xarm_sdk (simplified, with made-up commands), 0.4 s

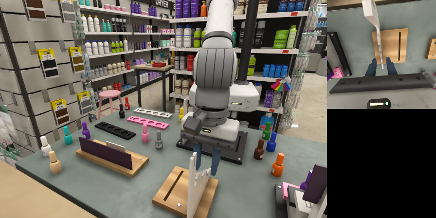R 723 6 84, -1 0 -100, -20 -98 0, 28. Base. Camera 1072 13 366, -88 -27 -38, -29 96 -1
arm.set_servo_cartesian([723.2, 5.8, 84.4, -180.0, 0.3, -11.4])
arm.set_gripper_position(215)
base.move(0.0, 0.0, 0.0)

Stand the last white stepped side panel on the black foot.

arm.set_servo_cartesian([722.0, 5.6, 40.4, -179.9, 0.2, -11.4])
arm.set_gripper_position(122)
base.move(0.1, 0.0, 0.0)
